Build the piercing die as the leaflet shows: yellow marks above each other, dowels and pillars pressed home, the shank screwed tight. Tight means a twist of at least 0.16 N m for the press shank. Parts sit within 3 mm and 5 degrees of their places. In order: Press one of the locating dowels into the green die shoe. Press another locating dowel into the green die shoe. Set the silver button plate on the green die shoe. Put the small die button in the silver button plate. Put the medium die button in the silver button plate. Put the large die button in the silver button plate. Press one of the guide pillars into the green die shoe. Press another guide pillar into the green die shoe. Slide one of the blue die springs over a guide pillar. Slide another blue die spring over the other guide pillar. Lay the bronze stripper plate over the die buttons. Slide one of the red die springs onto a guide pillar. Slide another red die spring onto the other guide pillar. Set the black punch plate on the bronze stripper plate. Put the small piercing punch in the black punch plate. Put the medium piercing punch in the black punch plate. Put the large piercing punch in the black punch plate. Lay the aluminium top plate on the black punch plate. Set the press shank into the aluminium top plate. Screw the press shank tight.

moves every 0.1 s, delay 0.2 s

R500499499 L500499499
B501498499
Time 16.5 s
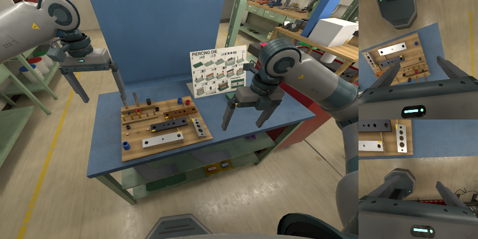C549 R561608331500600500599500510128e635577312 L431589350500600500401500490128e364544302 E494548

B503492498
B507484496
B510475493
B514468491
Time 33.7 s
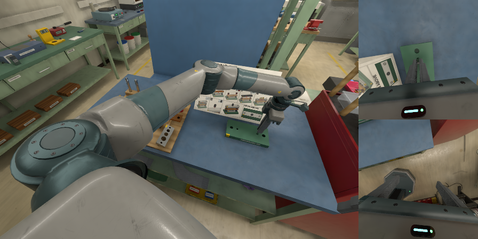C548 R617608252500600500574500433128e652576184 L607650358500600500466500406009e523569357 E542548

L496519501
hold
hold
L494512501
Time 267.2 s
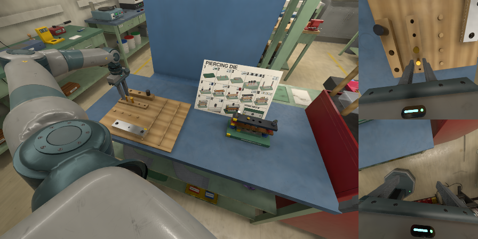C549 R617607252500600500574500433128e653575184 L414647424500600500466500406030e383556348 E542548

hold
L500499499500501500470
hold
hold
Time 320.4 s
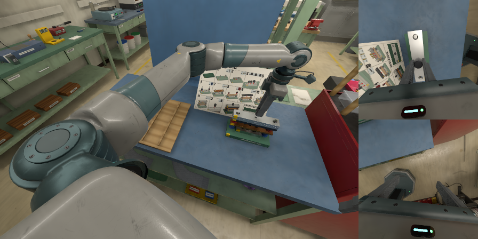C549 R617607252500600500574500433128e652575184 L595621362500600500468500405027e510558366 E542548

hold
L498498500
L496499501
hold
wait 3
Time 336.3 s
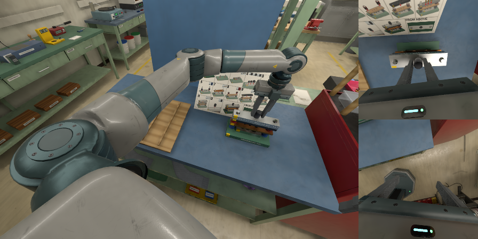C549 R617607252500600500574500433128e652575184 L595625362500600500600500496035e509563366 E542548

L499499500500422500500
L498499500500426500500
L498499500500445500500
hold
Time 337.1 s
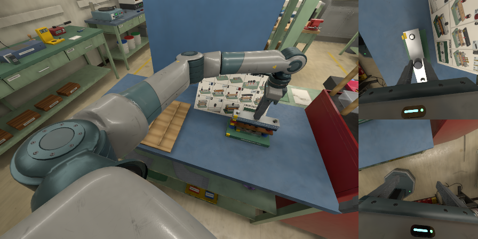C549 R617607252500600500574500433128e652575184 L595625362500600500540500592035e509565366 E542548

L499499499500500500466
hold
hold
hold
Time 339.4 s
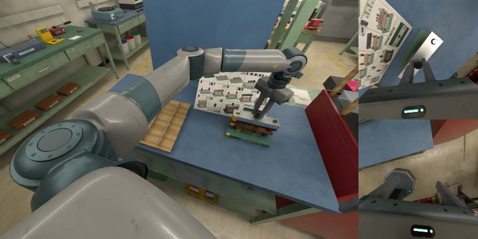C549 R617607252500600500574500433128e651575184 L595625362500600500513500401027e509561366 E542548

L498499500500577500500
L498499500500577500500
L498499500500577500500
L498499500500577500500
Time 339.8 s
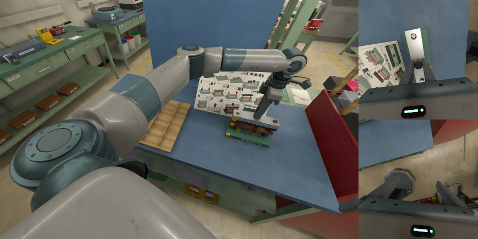C549 R617607252500600500574500433128e651575184 L595625362500600500445500417027e509560366 E542548

L498499500500577500500
L498499500500578500500
L498499500500578500500
L498499500500577500500
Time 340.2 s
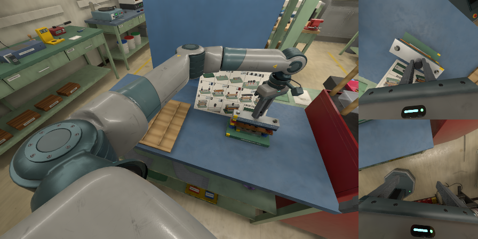C549 R617607252500600500574500433128e652575184 L595625362500600500401500484027e509559366 E542548

L498499500500577500500
L498499500500577500500
L498499500500577500500
L499499500500573500500
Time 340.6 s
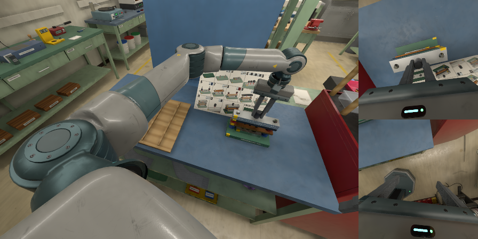C549 R617607252500600500574500433128e652575184 L595625362500600500421500561027e509559366 E542548

L499499500500554500500
L499499500500532500500
hold
hold
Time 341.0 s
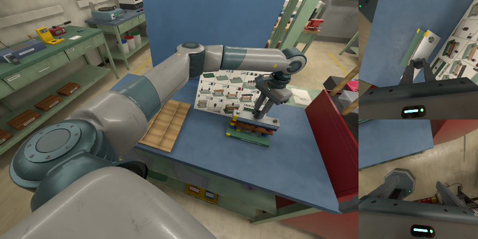C549 R617607252500600500574500433128e652575184 L595625362500600500480500598027e509558366 E542548

L499499500500502500500
hold
hold
L499499500500500500514
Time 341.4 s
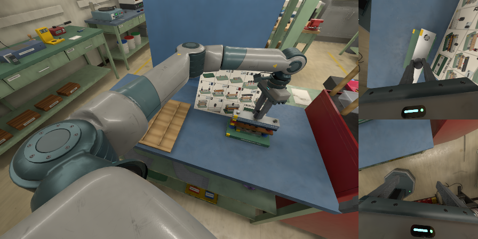C549 R617607252500600500574500433128e652575184 L595625362500600500488500599027e509558366 E542548

L499499500500500500508
hold
hold
hold
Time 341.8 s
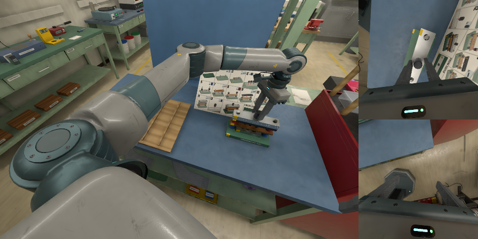C549 R617607252500600500574500433128e652575184 L595625362500600500488500599035e509558366 E542548

hold
L498499500500477500500
L498499500500454500500
L498499500500435500500
L498499500500427500500
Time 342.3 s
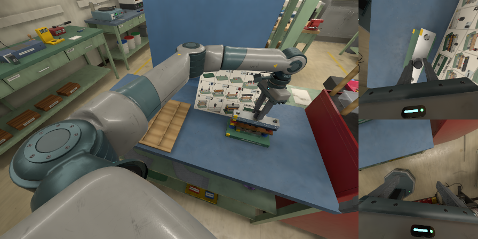C549 R617607252500600500574500433128e652575184 L595625362500600500478500598035e509558366 E542548

L498499500500425500500
L498499499500424500500
L498500499500423500500
L498500499500423500500
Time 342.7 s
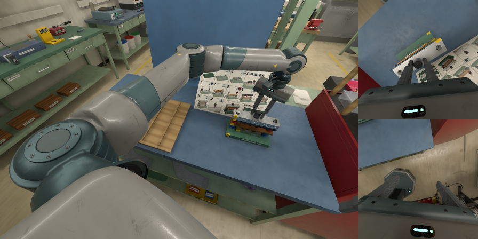C549 R617607252500600500574500433128e652575184 L595625362500600500417500556035e509559366 E542548

L498500500500423500500
L499499500500423500500
L499499500500423500500
L499499500500423500500
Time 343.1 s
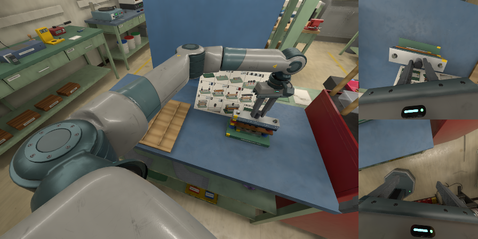C549 R617607252500600500574500433128e652575184 L595625362500600500403500478035e509560366 E542548

L499499499500423500500
L498499499500423500500
L498499499500423500500
L498499500500423500500
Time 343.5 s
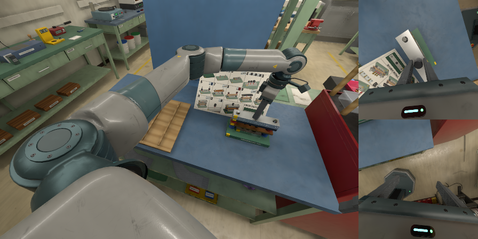C549 R617607252500600500574500433128e652575184 L595625362500600500450500413035e509561366 E542548

L498499500500422500500
L499499500500422500500
L499499500500423500500
L499499500500423500500
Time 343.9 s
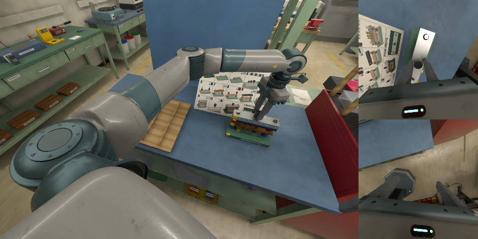C549 R617607252500600500574500433128e652575184 L595625362500600500530500405035e509562366 E542548

L498499500500423500500
L498499500500423500500
L498499500500423501500
L499499500500423501500
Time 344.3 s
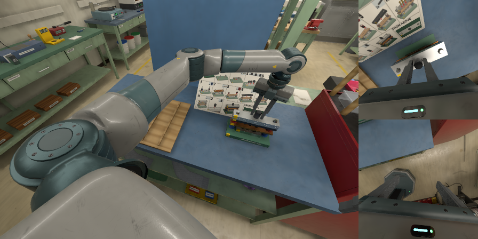C549 R617607252500600500574500433128e652575184 L595625362500600499590500457035e509563366 E542548

L499499499500423500500
L499499499500423500500e502500499
L498499499500423500500
L498499500500426500500
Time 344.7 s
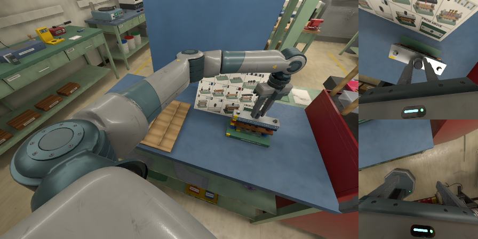C549 R617607252500600500574500433128e652575184 L595625362500600500593500537035e509564366 E542548

L498499500500445500500
hold
hold
hold
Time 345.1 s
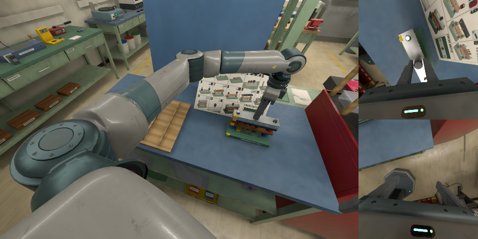C549 R617607252500600500574500433128e652575184 L595625362501600500546500589035e509564366 E542548

hold
hold
L499499500500500500466
hold
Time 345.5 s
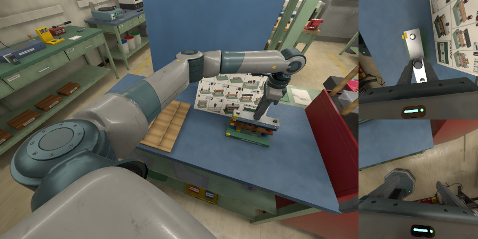C549 R617607252500600500574500433128e652575184 L595625362500600500540500592035e509564366 E542548

hold
hold
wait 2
L499499500500523500500
L499499500500546500500
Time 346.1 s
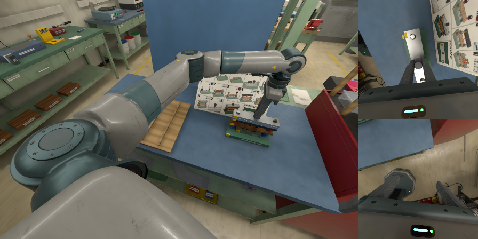C549 R617607252500600500574500433128e652575184 L595625362500600500540500592027e509564366 E542548

L499499500500565500500
L498499499500573500500
L498499499500575500500
L498499499500576500500
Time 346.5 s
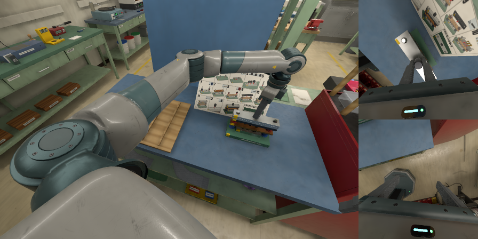C549 R617607252500600500574500433128e652575184 L595625362500600500582500557027e509563366 E542548

L498499499500577500500
L498499500500577500500
L498499500500578500500
L498499500500577500500
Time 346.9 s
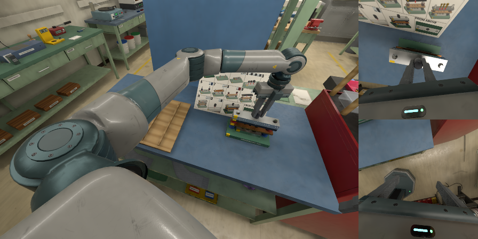C549 R617607252500600500574500433128e652575184 L595625362500600500598500480027e509562366 E542548

L498499500500577500500
L498499500500577500500
L498499500500577500500
L498499500500578500500
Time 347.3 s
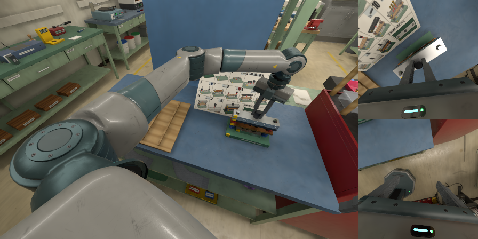C549 R617607252500600500574500433128e651575184 L595625362500600500552500414027e509561366 E542548

L498499500500578500500
L498499500500577500500
L498499500500577500500
L498499500500577500500
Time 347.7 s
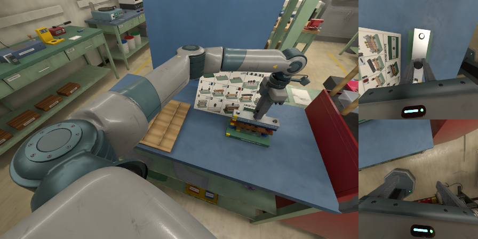C549 R617607252500600500574500433128e651575184 L595625362500600500472500404027e509560366 E542548

L498499500500577500500
L498499500500577500500
L498499500500577500500
L498499500500578500500
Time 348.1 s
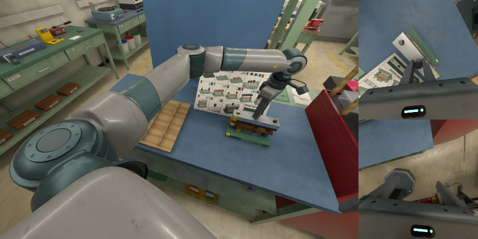C549 R617607252500600500574500433128e652575184 L595625362500600500411500455027e509559366 E542548

L498499500500578500500
L498499500500577500500
L498499500500577500500
L498499500500577500500
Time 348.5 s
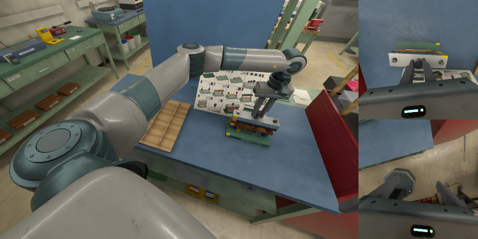C549 R617607252500600500574500433128e652575184 L595625362500600500406500535027e509559366 E542548

L499499500500577500500
L499499500500574500500
L499499500500555500500
hold
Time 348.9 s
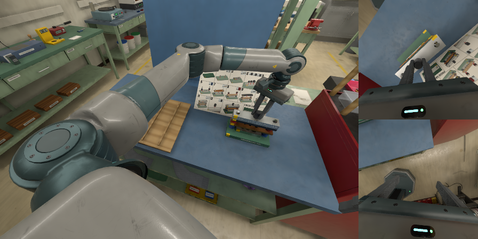C549 R617607252500600500574500433128e652575184 L595626362500600500461500592027e509558366 E542548

L499499500500514500500
hold
hold
hold
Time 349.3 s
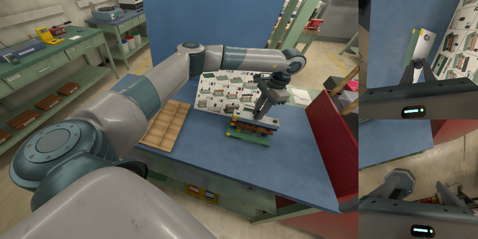C549 R617607252500600500574500433128e652575184 L595626362500600500488500599027e509558366 E542548

L499499500500500500515
L499499500500500500508
hold
hold
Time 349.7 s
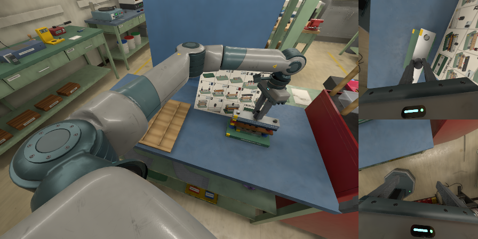C549 R617607252500600500574500433128e652575184 L595626362500600500489500599035e509558366 E542548

hold
hold
L498499500500477500500
L498499500500454500500
L498499500500435500500
